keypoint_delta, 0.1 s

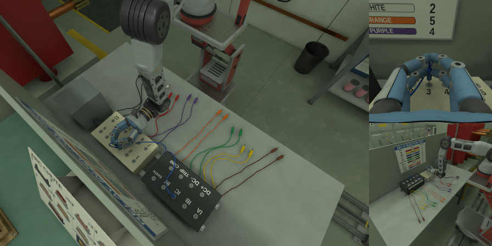R -264 700 269, -63 -1 -77, -77 -4 63, 0, tips 18 -4 145, 18 4 145, -18 7 144, -18 -14 144. Base. Camera 830, 1 89 45, 100 -1 0

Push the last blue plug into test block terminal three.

R501506500500500500500500500t500532477i500456463m500458467r500543470
